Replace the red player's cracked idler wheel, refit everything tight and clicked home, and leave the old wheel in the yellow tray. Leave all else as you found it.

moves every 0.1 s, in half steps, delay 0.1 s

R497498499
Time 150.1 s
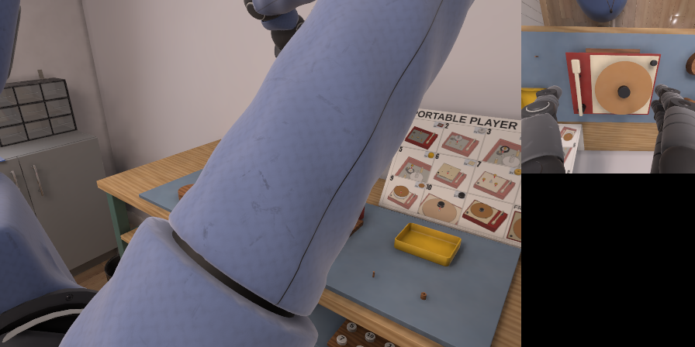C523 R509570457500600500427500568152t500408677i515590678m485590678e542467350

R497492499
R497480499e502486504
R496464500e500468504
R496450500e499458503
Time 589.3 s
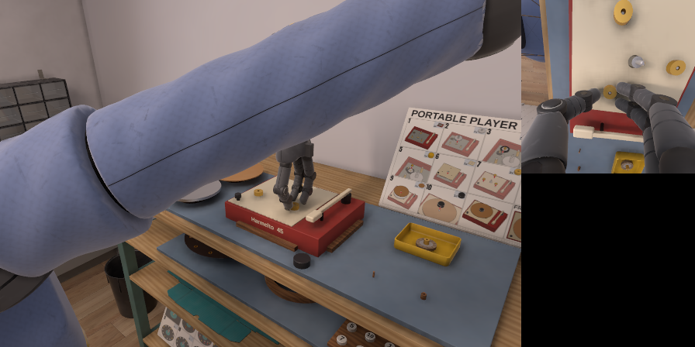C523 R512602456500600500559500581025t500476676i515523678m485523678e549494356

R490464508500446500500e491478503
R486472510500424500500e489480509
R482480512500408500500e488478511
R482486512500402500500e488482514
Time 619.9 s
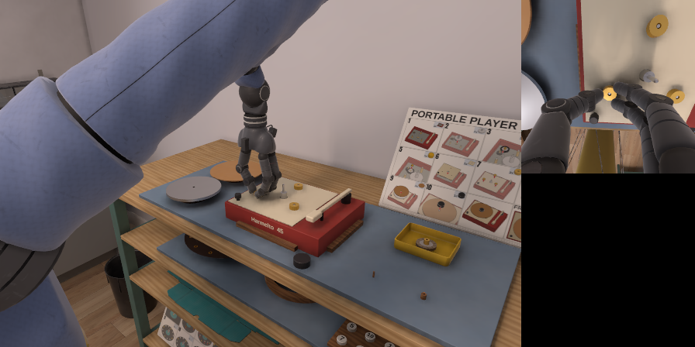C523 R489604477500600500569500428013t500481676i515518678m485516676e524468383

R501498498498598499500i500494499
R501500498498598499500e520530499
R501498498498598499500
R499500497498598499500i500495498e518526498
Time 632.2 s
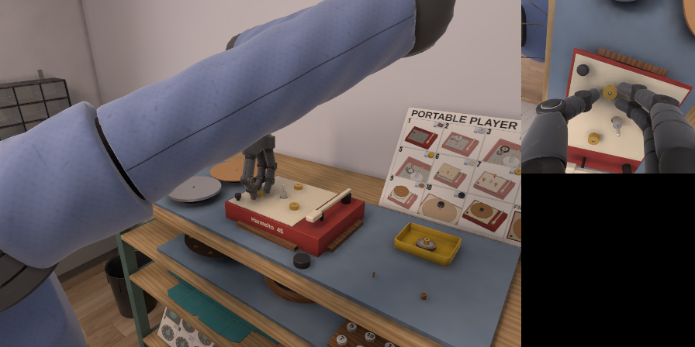C523 R489604476500600500545500589027t500475676i515524677m485523677e541496382

R497490501e489474498
R497480501e489470495
R497470501e484458492
R496462499e478444490
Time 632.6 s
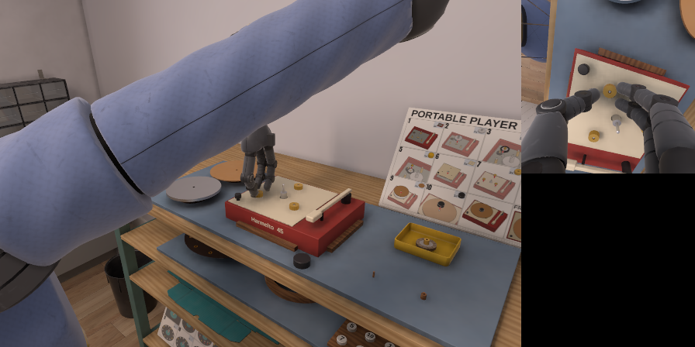C523 R490602476500600500545500589026t500475676i515523677m485523677e539491382

R496456499e479450488
R497456501e488470489
R500470500
hold
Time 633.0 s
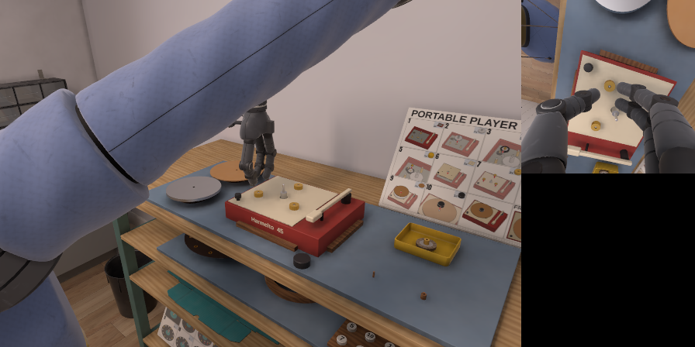C523 R489593476500600500545500589026t500475676i515523677m485523677e534480379

hold
hold
Ri500500501m500500501
Rt500495502i500506502m500506502
Rt500476507i500524506m500524506
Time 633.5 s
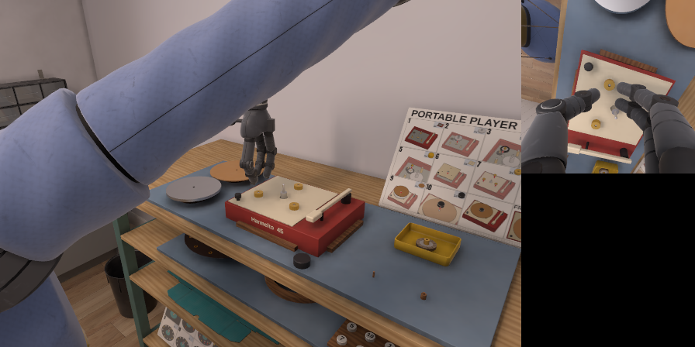C523 R490593476500600500545500589026t500475676i515524678m485523678e534479379

Rt500454506i500547505m500547505
Rt500445500i500553500m500553500
Rt500454493i500545494m500546494
Rt500473493
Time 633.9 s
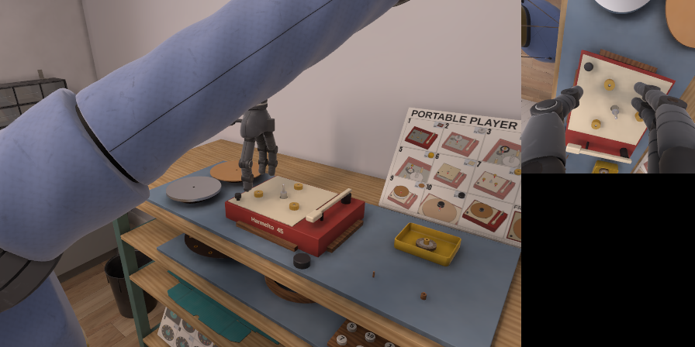C523 R490593476500600500545500589108t500434684i515564684m485564684e534480379

Ri500513496
hold
R496496499500498500500t500501500i500499500m500499500
R499496497500488500500t500511500i500489500m500490500
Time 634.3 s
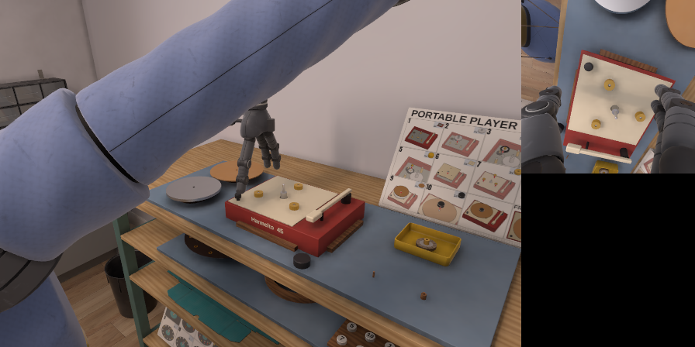C523 R490593476500600500545500589152t500407677i515590678m485590678e534480379

R503498495501474498500t500512500i500488500m500488500
R508498491501454498500t500511500i500489500m500489500
R512498486500434500500t500508499i500489499m500489499e501490484
R514496483500422500500t500507500i500489500m500489500e499484480
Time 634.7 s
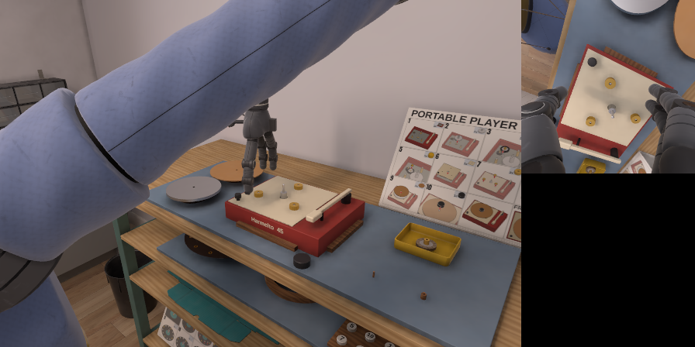C523 R491593475500600500526500596136t500419677i515578678m485578678e534479378

R516496484500416500500t500506500i500489500m500489500e500486478
R516496484500412500500t500506500i500488500m500488500e500488478
R517500482500410500500t500507500i500488500m500488500e500486478
R517498482500410500500t500508500i500488500m500488500e500486478
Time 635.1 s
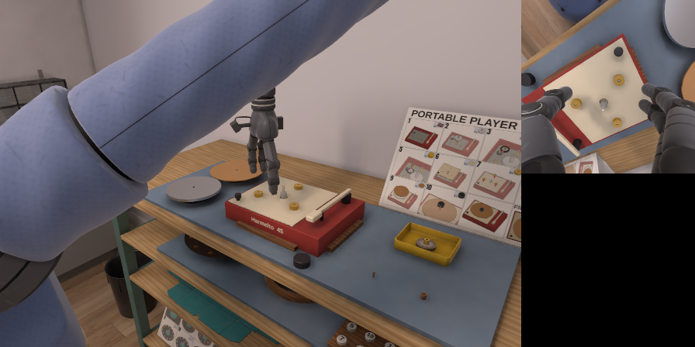C523 R495593471500600500465500594115t500427677i515565678m485565678e534475373

R518496483500410500500t500508499i500488500m500488500e500486478
R518496483500412500500t500509499i500488498m500488498e500486478
R518496483501410498500t500509500i500488494m500488494e497486479
R517498482501410498500t500510500i500488488m500488488e497486479
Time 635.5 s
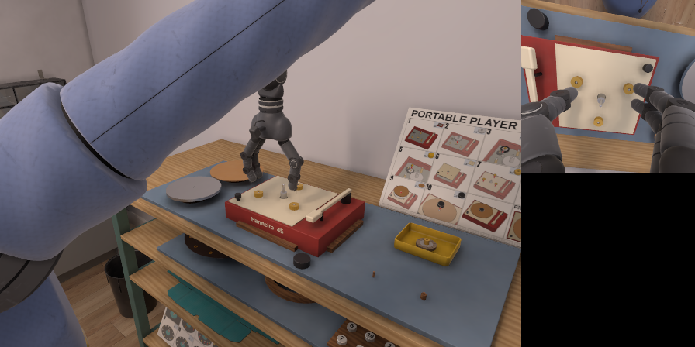C523 R499593467499600500414499552091t500437676i515550678m485550678e533471368

R517500482500410500500t500510500i500487484m500487484e496486481
R517498482500410500500t500510499i500489488m500489488e498486482
R517500482500410500500t500512492i500490493m500489493e497488483
R517502482500412500500t500512487i500492498m500491498e497488483
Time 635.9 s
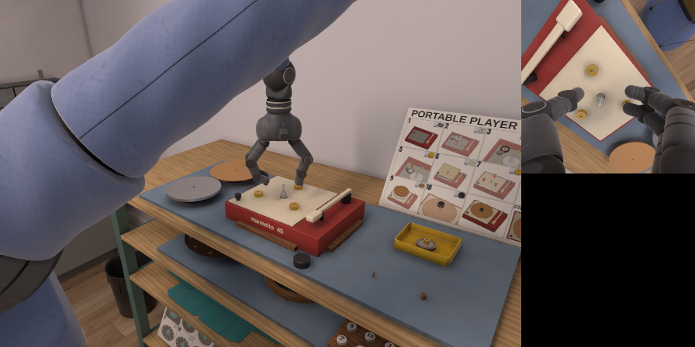C523 R504593464499600500401499486062t500449676i515533662m485534662e532467364

R517504482500410500500t500512484m500494500e496488485
R517506482501410498500t500511489m500497500e496490488
R517510485503412499500t500509494e498492489
R517516485500414500500t500507498i500499500e522524486
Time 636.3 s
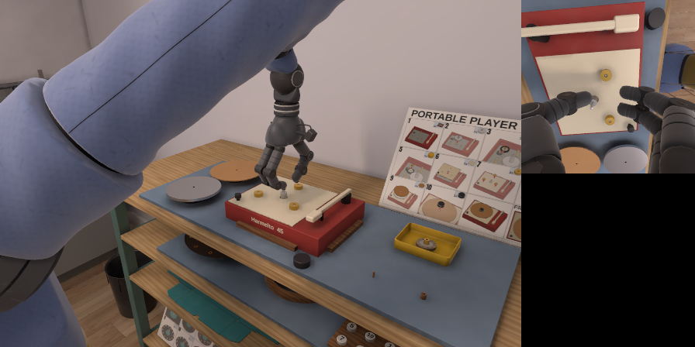C523 R508594460499600500431499428039t500465660i515526660m485526660e531464360

R516522484500420500500t500506500e547562484
R513532487500438500500t500496502e549572488
R507534493501462498500t500502500e539562495
R499526497501480498500e526544501
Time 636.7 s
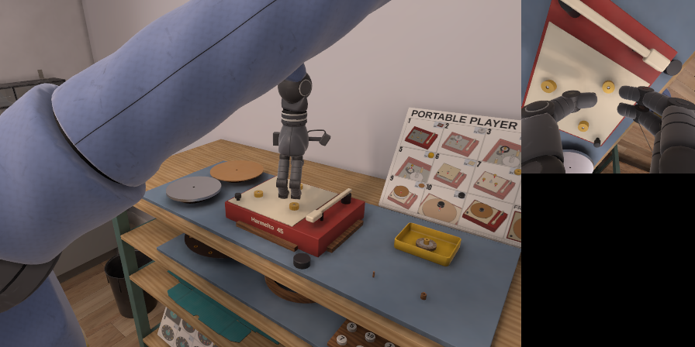C523 R512599457499600500481500402032t500471659i515525660m485526660e538473357

Re513522502
hold
Rt500501500
hold
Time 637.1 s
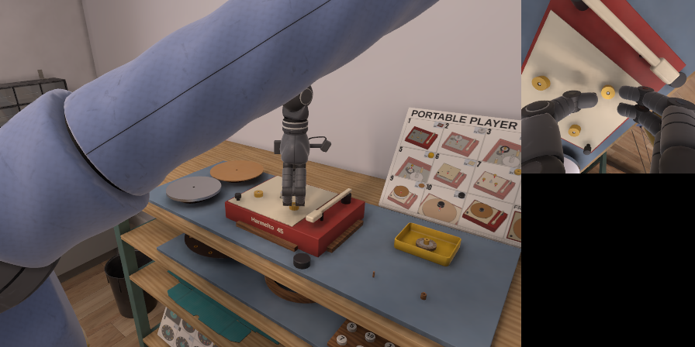C523 R513603457500600500490500401030t500473659i515525660m485526660e541478357

R498498499
hold
R498498499
hold
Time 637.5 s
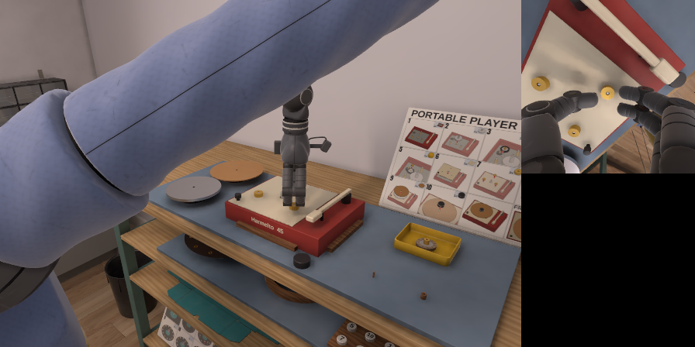C523 R513603456500600500490500401030t500473659i515525660m485526660e541478357

hold
R496508502
R495516504
R496518502
R497516501
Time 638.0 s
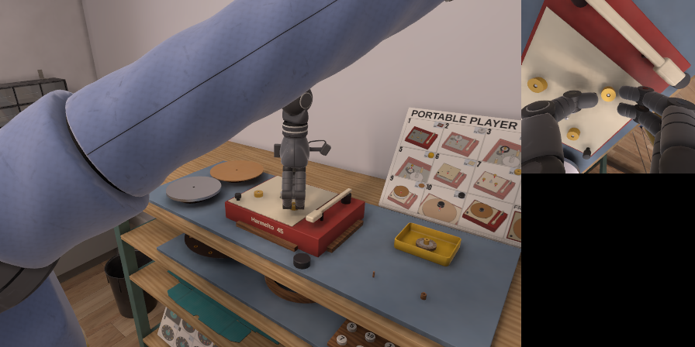C523 R512606457499600500490500401030t500473659i515525660m485526660e541479358

R498512499
R498508499
R497504501
hold
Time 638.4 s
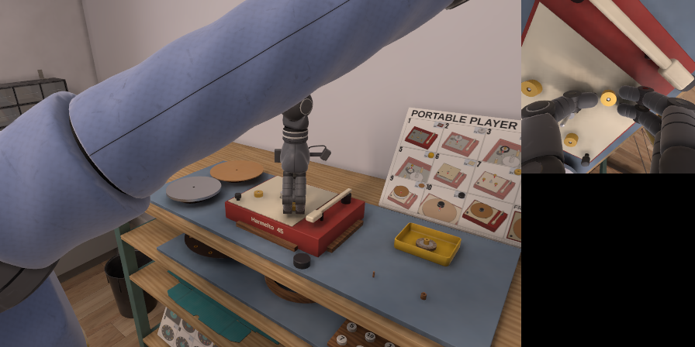C523 R513609457500600500490500401030t500473659i515525660m485526660e542481359

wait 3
Rt500504500i500496500m500495500
Rt500505500i500495500
Ri500495500m500495500
R496498499498502499500t500503500i500495500m500495500
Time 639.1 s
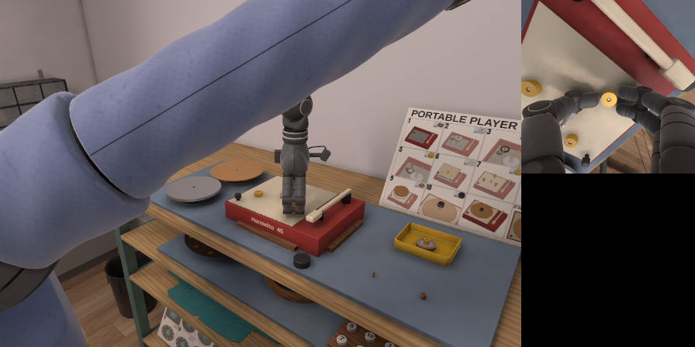C523 R513609457500600500490500401024t500476659i515522660m485523660e542481359

R496498499498504499500t500503500i500495500m500495500
R497496501500506500500t500498500i500495500m500495500
R498496499500514500500i500499500m500495500
R498498499500522500500m500495500
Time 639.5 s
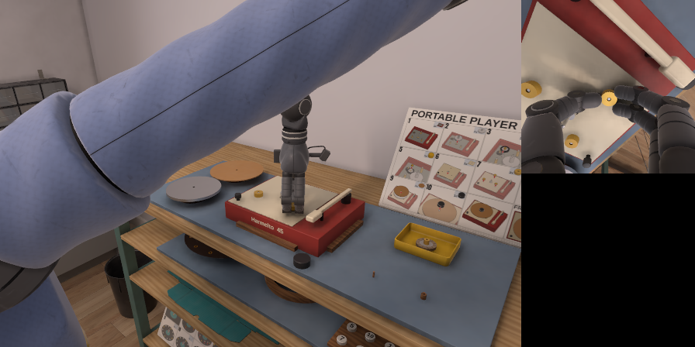C523 R512609457500600500487500401017t500479659i515518660m485517660e542481360

R498498499500534500500t500504498i500497498m500497498e503508499
R497498501500542500500t500511495i500492496m500494496
R497496501500546500500t500516492i500488494m500489493
R497496501500548500500t500517491i500486493m500486492
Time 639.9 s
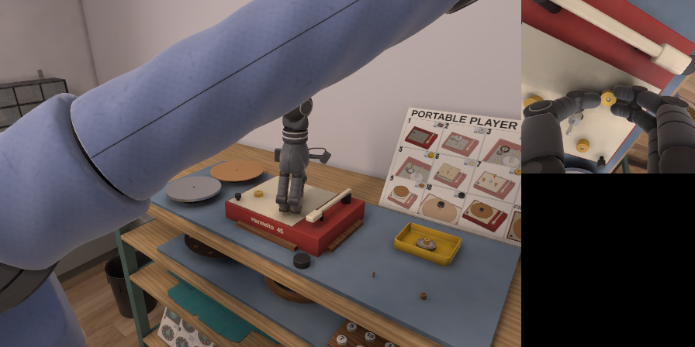C523 R513609457500600500464500407015t500479658i515516659m485515660e543483359

R497496501500548500500t500516492
R497498501498548499500t500512494i500489495m500488494e506508499
R498498499498548499500t500514492i500487493m500487492
R498498499500544500500t500513493
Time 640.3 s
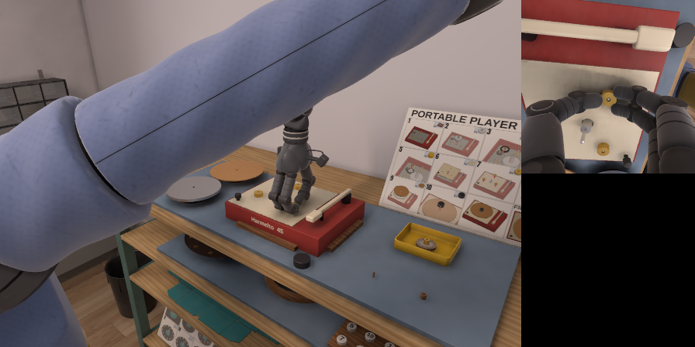C523 R513609457499600500434499425013t500480658i515516660m485515661e544485359

R498498499500528500500t500511494i500489494m500489493
hold
Rt500513493i500488493m500487492
Rt500515492i500486493m500486492
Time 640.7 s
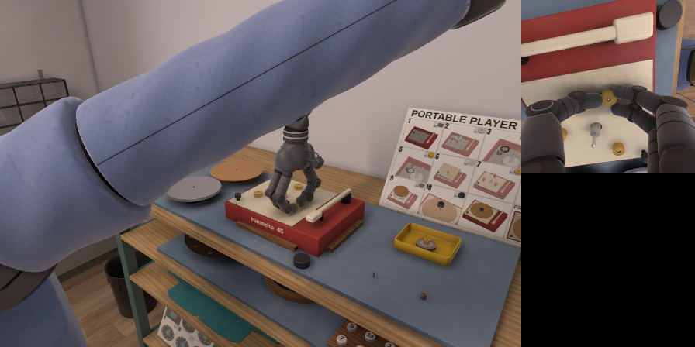C523 R513609457499600499419499441013t500480658i515516660m485515661e544486359

R497498501501502498500t500516491i500485492m500484491
R497498501501516498500
R498498499500530500500
R498498499500538500500t500515492i500486492m500486492
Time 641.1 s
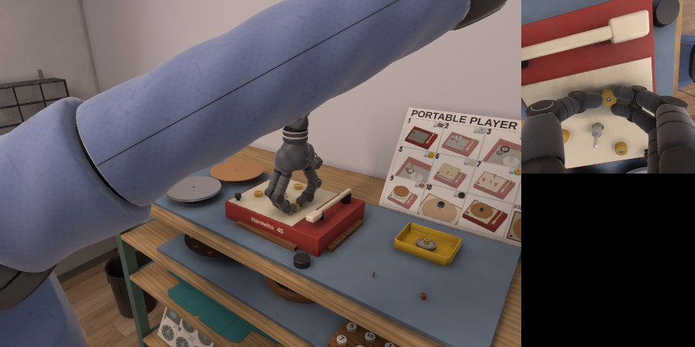C523 R513609457500600500415499448013t500480658i515516660m485515661e545486359

R498498499501540498500t500512494i500488494m500488493e505508496
R498498499501540498500t500514493i500487493m500486492
R498498499500538500500t500515492i500485492m500485491
R497498501500538500500t500516491i500485491m500484490
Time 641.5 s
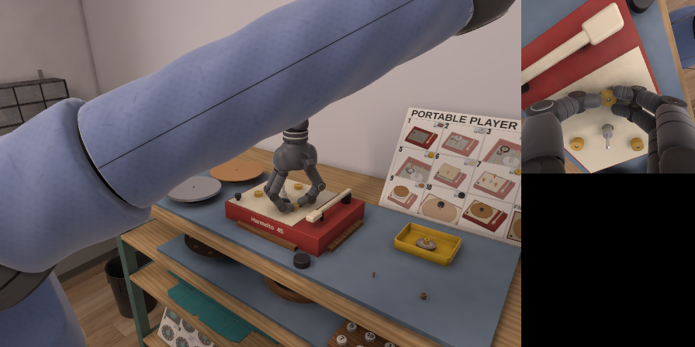C523 R513609457500600500403500474013t500480658i515516660m485516661e546488358

R497498501500536500500
R497498501500524500500
hold
hold
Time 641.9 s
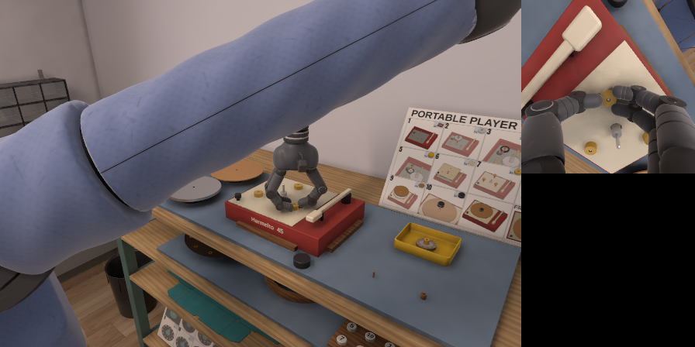C523 R513609457499600500400499494013t500480658i515515660m485516661e547490358

Rt500512494i500489494m500487493
Rt500504498i500496498m500495498
Rt500499500i500501500m500501500
Rt500498500i500502500m500502500
R497498501t500496500i500504500m500504500
Rt500495500i500505500m500505500
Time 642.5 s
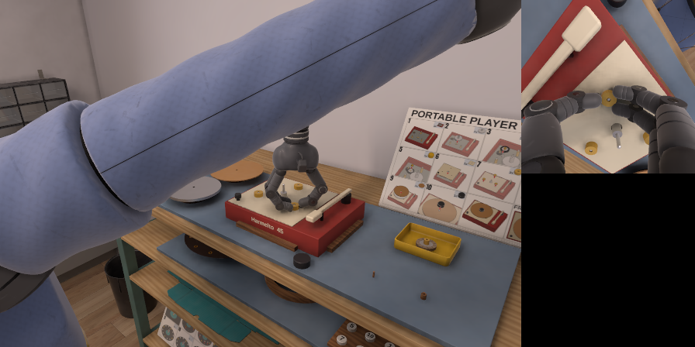C523 R513609457499600500400499495016t500478658i515516660m485517661e547490358

Rt500492501i500510500m500508500
Rt500497500i500508500m500506499
Ri500505500
Rt500501500i500501500
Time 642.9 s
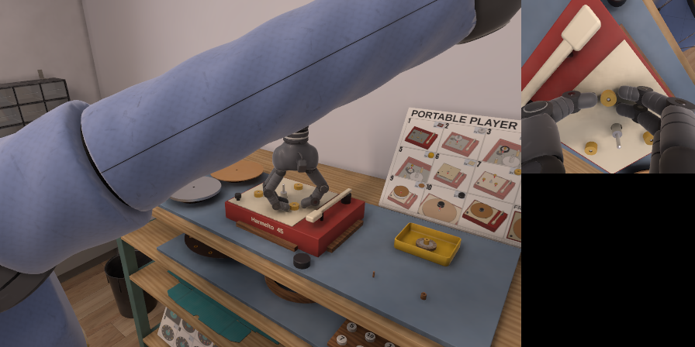C523 R513609457499600500400499495030t500472658i515525660m485524661e547490358

hold
R497494501
R497490501
R498482499e495488497
R497472501
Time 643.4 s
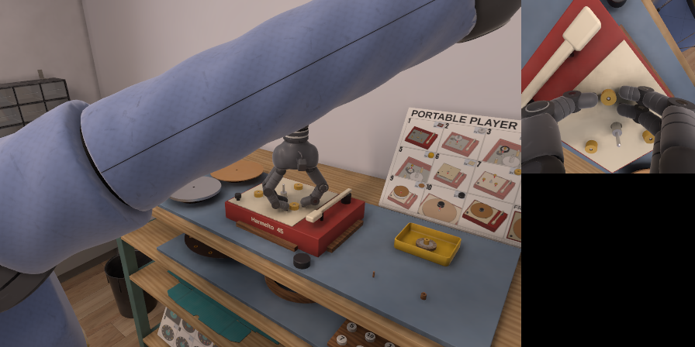C523 R513608457499600500400499495030t500473658i515525660m485525660e546490358

R497462505
R500456514500498500500
R506460541500494500500
R509470569498492499500
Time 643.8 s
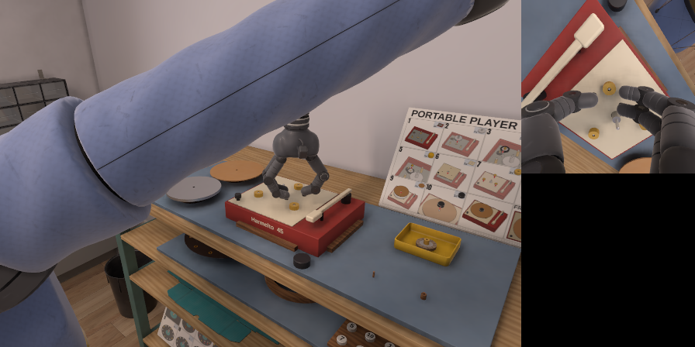C523 R513600459499600500400499494030t500473658i515525660m485525660e545485357

R513484588498492499500e474490574
R516494595501492498500
R515504585501492498500
R514514569501492498500
